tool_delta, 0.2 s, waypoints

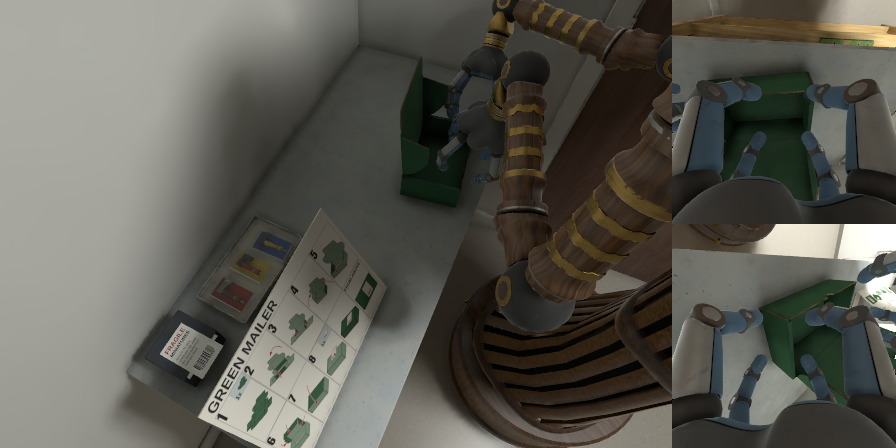R 305 889 851, -31 74 -60, -87 -48 -14, 87, tips 0 -54 179, 54 0 179, 0 53 179, -54 0 179. L 260 839 660, -19 98 8, 34 14 -93, 94, tips 0 56 179, 56 0 179, 0 -57 179, -56 0 179. Base. Camera 972, -6 86 50, 100 7 0

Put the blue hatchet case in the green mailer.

R486502491508501492501t500500500i500500500m499501501r501500500 L472553504497501493501t500500500i500500500m500500500r500500500 B500500500
